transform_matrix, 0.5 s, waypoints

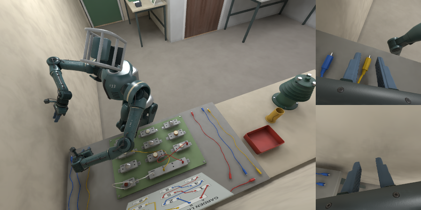R 510 -202 202, 74 -14 -66, -19 -98 0, 30. L 511 62 40, -30 -69 -66, -92 40 -1, 30. Base. Camera 375 742 1005, -40 -44 -80, -65 75 -9
right matrix: 0.646 -0.189 0.740 0.510 -0.123 -0.982 -0.143 -0.202 0.753 0.001 -0.657 0.202; gripper: 0.030
left matrix: -0.268 -0.916 -0.297 0.511 -0.602 0.400 -0.691 0.062 0.752 -0.006 -0.659 0.040; gripper: 0.030
base: 0.000 0.000 0.000

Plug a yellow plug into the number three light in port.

left matrix: -0.280 -0.907 -0.313 0.513 -0.596 0.420 -0.684 0.064 0.752 -0.005 -0.659 0.015
